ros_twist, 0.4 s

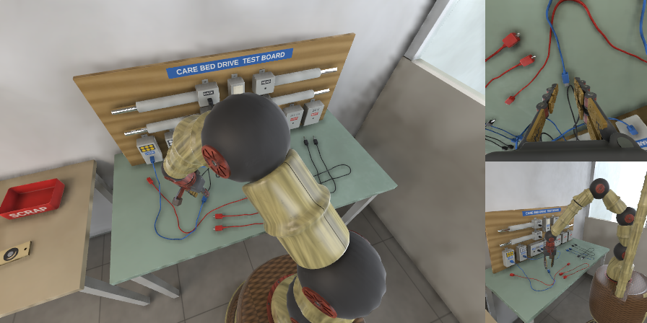R 516 185 874, 20 -17 -97, 63 78 -1, 36. Base. Head -19 52. Camera 44 168 1647, 58 -20 -79, -32 -95 0

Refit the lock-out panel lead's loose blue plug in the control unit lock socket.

twist: {linear: {x: -0.021, y: 0.010, z: -0.026}, angular: {x: 0.02, y: 0.00, z: 0.15}}
gripper: {position: 0.036}
cmd_vel: {linear: {x: 0.000, y: 0.000}, angular: {z: 0.000}}
head: {pan: 0.00, tilt: 0.00}
